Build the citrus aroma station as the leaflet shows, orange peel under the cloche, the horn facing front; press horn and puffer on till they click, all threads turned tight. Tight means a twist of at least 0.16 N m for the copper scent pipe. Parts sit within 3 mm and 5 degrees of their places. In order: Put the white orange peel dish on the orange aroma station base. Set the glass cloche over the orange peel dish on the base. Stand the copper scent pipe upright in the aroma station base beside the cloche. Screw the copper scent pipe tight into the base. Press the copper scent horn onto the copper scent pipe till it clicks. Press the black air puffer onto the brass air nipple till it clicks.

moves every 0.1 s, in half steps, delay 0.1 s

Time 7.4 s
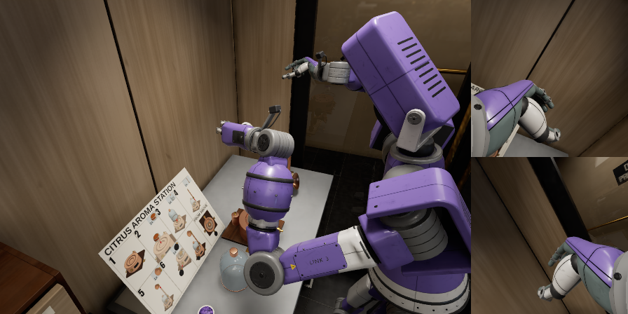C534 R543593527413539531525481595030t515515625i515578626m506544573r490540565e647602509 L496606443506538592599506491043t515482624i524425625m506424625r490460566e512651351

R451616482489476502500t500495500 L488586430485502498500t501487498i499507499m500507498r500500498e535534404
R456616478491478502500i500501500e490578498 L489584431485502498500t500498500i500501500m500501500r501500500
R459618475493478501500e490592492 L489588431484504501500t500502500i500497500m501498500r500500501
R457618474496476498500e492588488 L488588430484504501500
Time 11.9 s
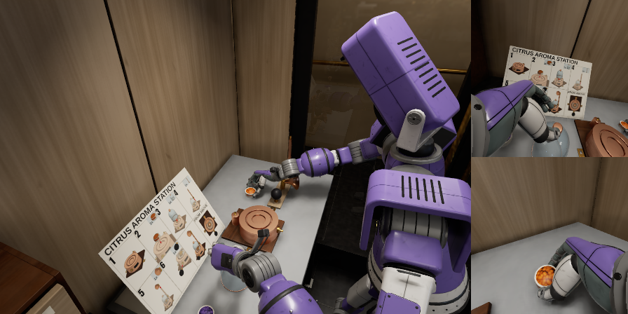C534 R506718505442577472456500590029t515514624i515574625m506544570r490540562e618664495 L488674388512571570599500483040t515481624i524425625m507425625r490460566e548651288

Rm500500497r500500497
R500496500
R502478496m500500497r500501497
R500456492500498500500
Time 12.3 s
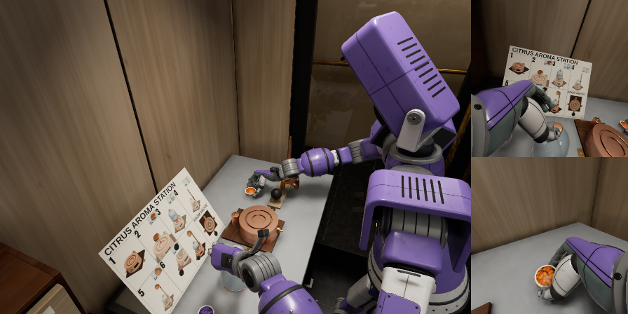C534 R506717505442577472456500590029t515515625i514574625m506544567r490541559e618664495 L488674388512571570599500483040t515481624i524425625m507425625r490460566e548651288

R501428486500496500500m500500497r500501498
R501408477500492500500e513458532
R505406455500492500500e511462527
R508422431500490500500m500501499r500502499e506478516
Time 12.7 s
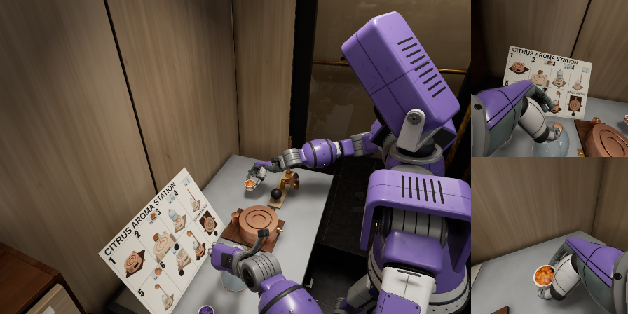C534 R506701501443577470453500588028t515515625i514574625m506544563r490542556e620659499 L488674388512571570599500483040t515481624i524425625m507425625r490460566e548651288

R509448406499490501500
R511474393499490501500
R511492384500492500500e488530478
R511500387500492500500
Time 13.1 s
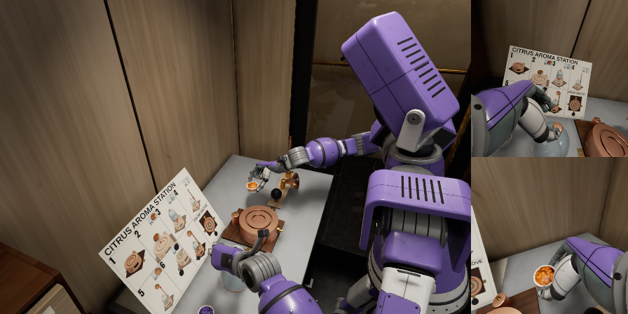C534 R509692484444576467449500586029t515515625i514574625m506545563r490544555e621658500 L488674388512571570599500483040t515481624i524425625m507425625r490460566e548651288

R508504390500492500500
R509508403499494499500
R509512414499494499500
R506514430500496500500e487528471
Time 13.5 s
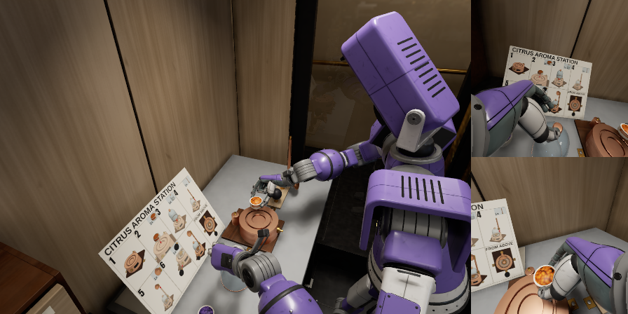C534 R511693462446577464444500583029t515515625i514574625m506545563r490544555e617666493 L488674388512571570599500483040t515481624i524425625m507425625r490460566e548651288

R506516444500496500500
R505514455500496500500
R503510473
hold
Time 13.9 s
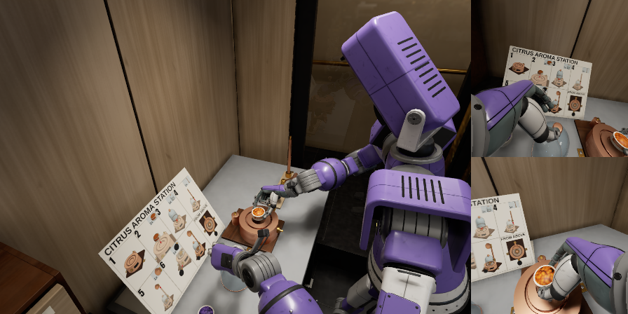C534 R513696448448577463442500581029t515515625i514574625m506545563r490544555e615671487 L488674388512571570599500483040t515481624i524425625m507425625r490460566e548651288

R500500500
hold
R500502500499500501500
R500506503496500504500
R501512507494500508500
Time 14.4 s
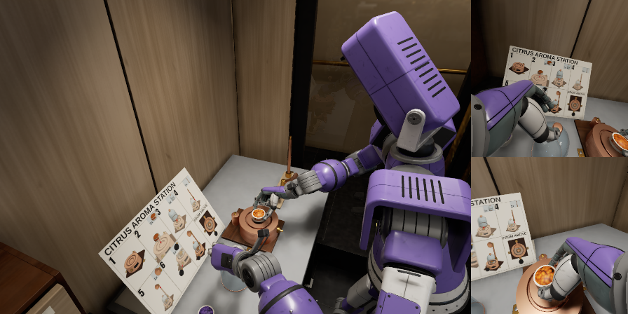C534 R512696448447576462442500581029t515515625i514574625m506545563r490544555e615672486 L488674388512571570599500483040t515481624i524425625m507425625r490460566e548651288

R501516507494500508500
R503518503
R501516501497500503500
R500516500
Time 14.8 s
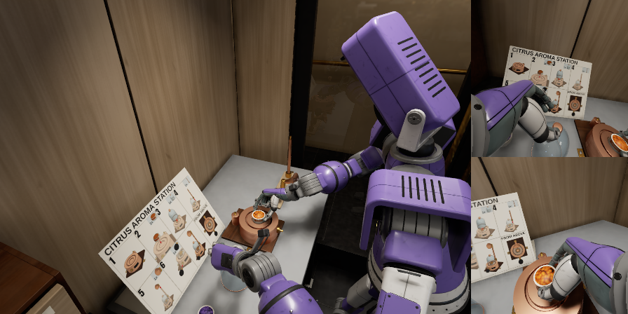C534 R513700449444572460442500581029t515515625i514574625m506545563r490544555e619672486 L488674388512571570599500483040t515481624i524425625m507425625r490460566e548651288

R500510500
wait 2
Rt500508499i501492499
R500500500t500499500i499500500
R500498500i500501500
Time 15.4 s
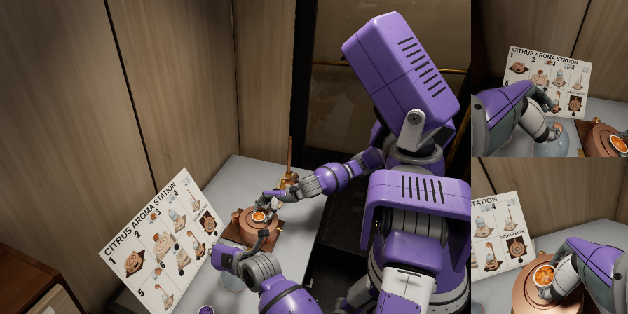C534 R513701449444572459442500581029t515515625i515574625m506545563r490544555e620673486 L488674388512571570599500483040t515481624i524425625m507425625r490460566e548651288

R500496500t500499500i500502500
R500494500t500498500i500502500
R499492501t500497500i500502500
Rt500493500i500509500m500499504r500498504
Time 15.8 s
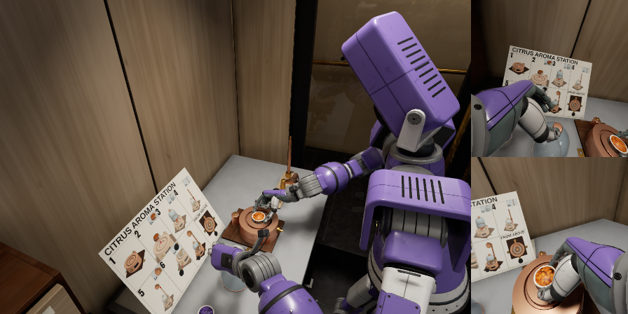C534 R513700449444572459442501581033t515512625i514577625m506545563r490544555e620673486 L488674388512571570599500483040t515481624i524425625m507425625r490460566e548651288

Ri500510500m500498507r500497506
Ri501507500m500498507r500497507
Rt501499500i501503500m500500506r500499506
R501496501t501498500i501503500m500501505r500500504 L501502501
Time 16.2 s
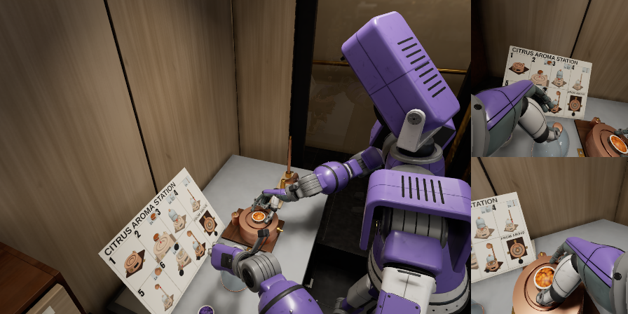C534 R512700449444572459442501581043t514506625i515586625m506542570r490540562e619673486 L488674388512571570599500483040t515481624i524425625m507425625r490460566e548651288

R504480502t500497500i500504500 L502518509
R508458506501500499500r500500501e496482520 L505534517
R516438521504496499500t500493500i500508500r500500501e498464540 L506544522
R524426538507490496500t500488500i500512500 L506542524
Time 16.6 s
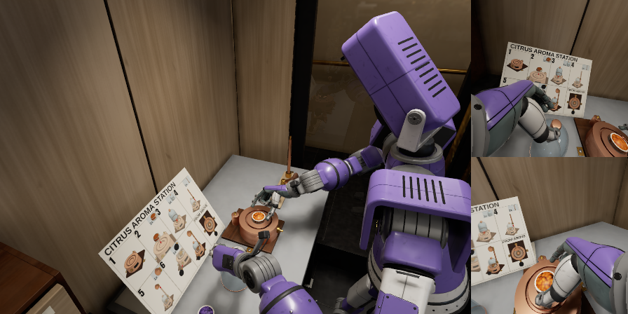C534 R514694450444572460442500581048t515503625i515590626m506544574r490540565e619671488 L488678391512570570599500483040t515481624i524425625m507425625r490460566e549654290

R532436562515482492500t500486498i500514498 L506538524
R537450580520474490500t500490498 L503528521t500497500i500502500m500502500
R540462588522470488500 L502520511t500492500i500508500m500508500
R541462590522470488500 Lt500488500i500512500m500511500
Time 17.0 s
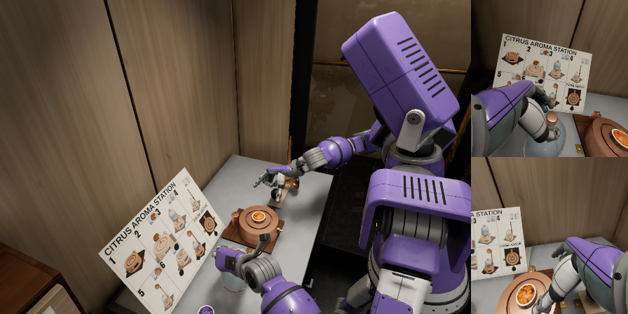C534 R521682463454580461431495572071t515489623i515606624m506544574r490540566e624656501 L489686395512571570599500483038t515479624i524427625m507426625r490460566e550661295

R541462590522470488500 Lt500489500i500512500m500512500
R540466588522472488500 Lt500501500i500501500m499500500
R540466588522472488500 Lt500497498i499500499m499501498r500500499
R540466588522470488500 Lt501488496i499503498m499504497r500500497
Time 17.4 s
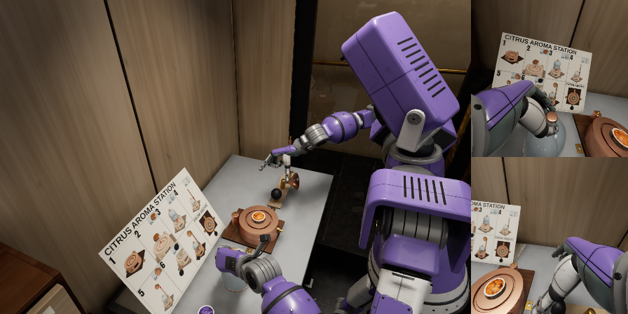C534 R530675482468589467417491554072t515488623i515606624m506544574r490540566e635632510 L489686395512571570599500483023t515473625i524435626m506434625r490460566e551661296

R540464586522472488500 Lt501484495i499506497m500507497
R541464587522472488500 Lt501486496i499506498r500500497
R540466586522470488500 Lt501486496i499508498m500508498r500500497
R540466588522470488500
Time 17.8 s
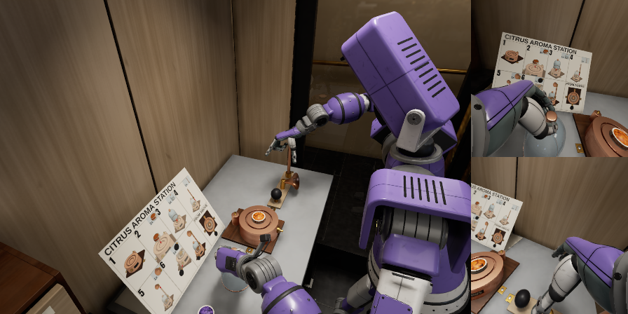C534 R538668501482595476407491535072t515488623i515606624m506544574r490540566e644616511 L489686395512571570599500483019t515470623i523436624m506435624r490460563e551661296

R541466587523470487500 Lr500500497
R541468584523470487500 Lt501485495r500499497
R538468581522472488500
R536470575520474490500 Lt501485496r500499497
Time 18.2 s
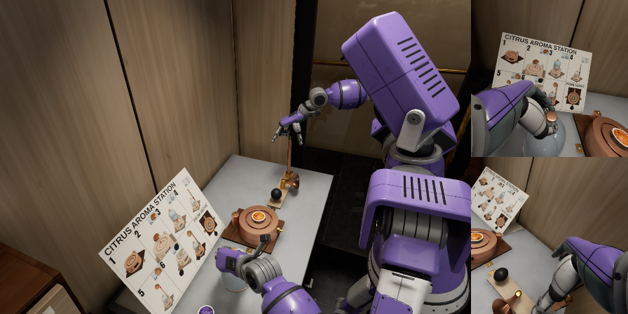C534 R547661519493599490401495513072t515488623i515606624m506544574r490540566e647610510 L489686395512571570599500483019t515470623i523436625m506435625r490459559e551661296

R530476560516478491500
R522484542512484492500
R512492522 Lr500499499
hold
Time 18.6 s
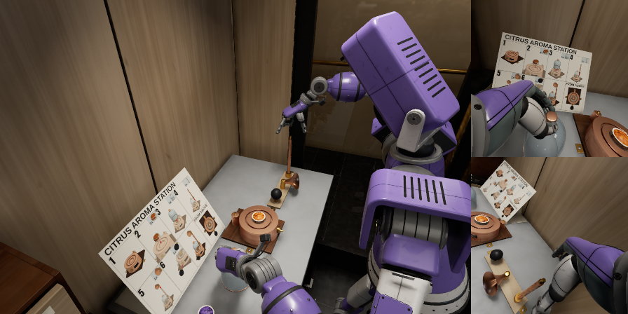C534 R552657530499600499400499500072t515488623i515606624m506544574r490540566e647610510 L489686395512571570599500483019t515470624i523436625m506435625r490459557e551661296

hold
hold
Ri501500500m500500501
Ri503500500m499501512
Ri506500500m498512533
